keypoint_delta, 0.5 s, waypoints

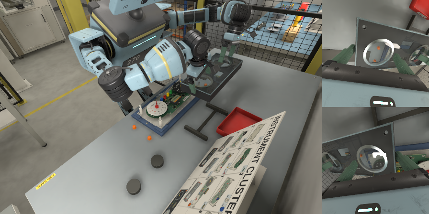R 147 462 634, 20 95 24, -62 32 -72, 110. L 302 461 815, -20 95 -24, -62 -31 -72, 110. Base. Camera 596, -4 69 72, 100 6 0

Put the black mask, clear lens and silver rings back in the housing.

R434499482504492507507501509 L429499473493493496493502492
